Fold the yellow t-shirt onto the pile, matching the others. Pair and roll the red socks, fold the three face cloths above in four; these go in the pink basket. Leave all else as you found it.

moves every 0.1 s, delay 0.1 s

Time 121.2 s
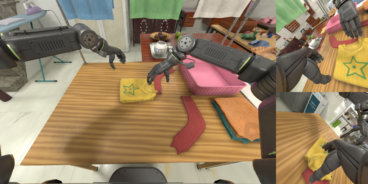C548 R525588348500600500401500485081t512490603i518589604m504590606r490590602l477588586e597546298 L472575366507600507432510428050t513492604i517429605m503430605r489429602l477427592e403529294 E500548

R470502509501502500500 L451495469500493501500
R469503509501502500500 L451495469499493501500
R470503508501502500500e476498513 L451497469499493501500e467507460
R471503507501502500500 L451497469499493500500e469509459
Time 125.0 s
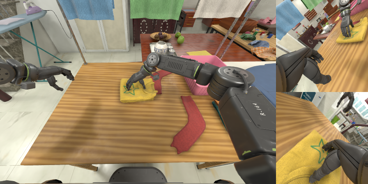C548 R498609356500600500400500491081t512490603i518589604m504590606r490590602l477588586e573556310 L419578334508598516459518411050t513492604i517429605m503430605r489429602l477427592e371551241 E500548

R501506499
R501506499
R501506499500500500500
hold
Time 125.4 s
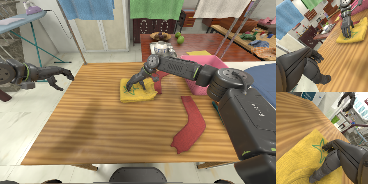C548 R498611356500600501400500491081t512490603i518589604m504590606r490590602l477588586e573557310 L419578334508598516459518411050t513492604i517429605m503430605r489429602l477427592e371551241 E500548

R501499499
hold
Rm500499499
hold
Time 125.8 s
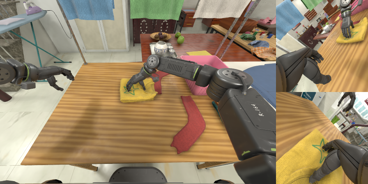C548 R498611356500600500400500491081t512489603i518589604m504590606r490590602l477588586e573558310 L419578334508598516459518411050t513492604i517429605m503430605r489429602l477427592e371551241 E500548

hold
Ri500501500m499500500
Rt501500500
Rm500500501
R500500499
R498500498
R494500497
R490500495500501500500
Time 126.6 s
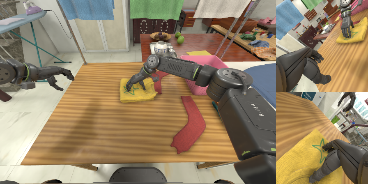C548 R497611356500600500400500491081t513489603i518590604m503590605r490590602l477588586e573557310 L419578334508598516459518411050t513492604i517429605m503430605r489429602l477427592e371551241 E500548

R487499494t500501500
R486499493500502500500t500502500
R485499493i500499500
R485500493500502500500t501503501
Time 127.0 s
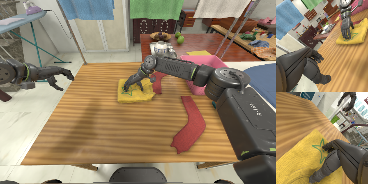C548 R493611355500600500400500492081t513489603i518589604m503589605r490590602l477588586e572557310 L419578334508598516459518411050t513492604i517429605m503430605r489429602l477427592e371551241 E500548

R486500494
R488500495t501503501
R491500496t500504501
R494500497
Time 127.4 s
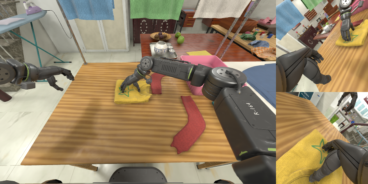C548 R489611353500600500400500493081t513491603i518588604m503589605r490590602l477588586e569557311 L419578334508598516459518411050t513492604i517429605m503430605r489429602l477427592e371551241 E500548

Rt500503500i500499500
Ri500498500
Rt500501500i500497501
Ri500497501m500501499
Rt500501500i500496501
Ri500495501
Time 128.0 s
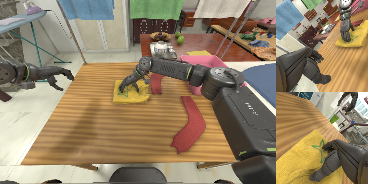C548 R488611353500600500400500494081t513492603i518586605m503590605r490590602l477588586e568557311 L419578334508598516459518411050t513492604i517429605m503430605r489429602l477427592e371551241 E500548

Ri500495501
Ri500495501
R500500498500502500500i500495502m500499501
R498500497500504500500i500494502
R495500495500508500500i500496501
R492500493500512500500e502492500
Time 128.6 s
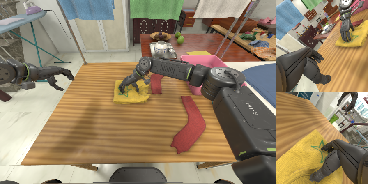C548 R487611353500600500400500495080t513493603i517581607m503590605r490590602l477588586e568557311 L419578334508598516459518411050t513492604i517429605m503430605r489429602l477427592e371551241 E500548

R490500491500516501500i500499500e503488500
R489500490500517501500i500502500e502484500
R489500490500518501500t501501500i500503499
R490500491500518500500
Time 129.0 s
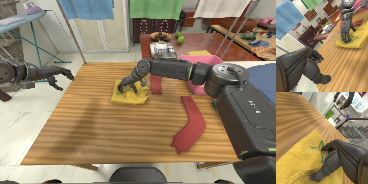C548 R485610351500600500400500509078t513493603i517579607m503589606r490590602l477588586e569553311 L419577334508598516459518411050t513492604i517429605m503430605r489429602l477427592e371551241 E500548

R492500492499519500500i500503499
R495500493500519500500
R497500494500519501500i501501500
R498500495500518501500i501501500
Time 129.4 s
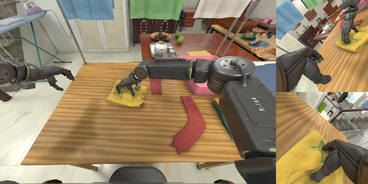C548 R482611348500600500404500529080t513493603i517582606m503589606r490590602l477588586e569548311 L419578334508598516459518411050t513492604i517429605m503430605r489429602l477427592e371551241 E500548

R498500495500518500500t502500501
R498500496500519500500e492481499
R499500496500519500500t502500500i499500500e492482499
R499500496500519500500t502501500
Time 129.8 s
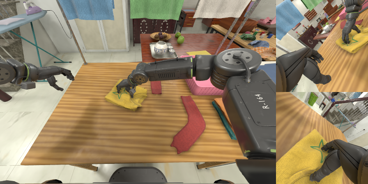C548 R481611347500600500412500547081t513493603i518582606m503589606r490590602l477588586e567542311 L419578334508598516459518411050t513492604i517429605m503430605r489429602l477427592e371551241 E500548

R499499496500519500500
R500500496500519500500t501501500
R500499497500519500500i500499500
R500500497500519500500
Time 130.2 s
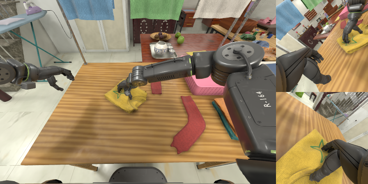C548 R481611346500600500423500564080t514493603i517583606m503589606r490590602l477588586e565538311 L419578334508598516459518411050t513492604i517429605m503430605r489429602l477427592e371551241 E500548

R500500498500519500500
R500500497500519500500
R501500498500519500500i499499500
R501500498500519500500e490499501
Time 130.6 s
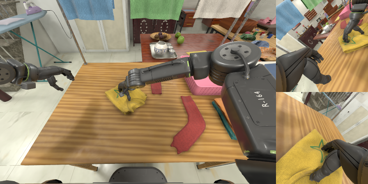C548 R480611346500600500437500578080t513493603i518582606m504589606r490590602l477588586e564539311 L419578334508598516459518411050t513492604i517429605m503430605r489429602l477427592e371551241 E500548

R501500497500518500500i499498500
R500500497500518500500i500498501
R501500497500518500500i500497501
R501500498500519500500
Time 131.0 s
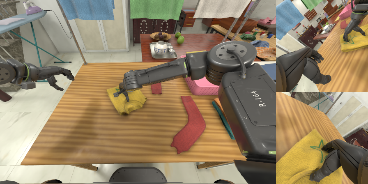C548 R480611345500600499454500589080t513493603i517581606m504589606r490590602l477588586e561538311 L419578334508598516459518411050t513492604i517429605m503430605r489429602l477427592e371551241 E500548

R501500498501519500500i500498500
R501500498500519500500i500499500
R501500498500519500500
R500500498500519500500
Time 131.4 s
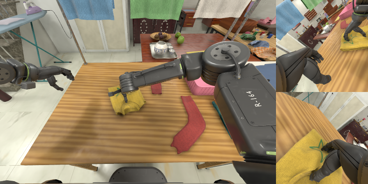C548 R480611345500600500472500596079t513493603i517580606m504589606r490590602l477588586e558539312 L419578334508598516459518411050t513492604i517429605m503430605r489429602l477427592e371551242 E500548

R501500499500517500500t501500500e486499500
R500500499500515500500i500501500
R501500499500511500500t501500500
Rt500501500
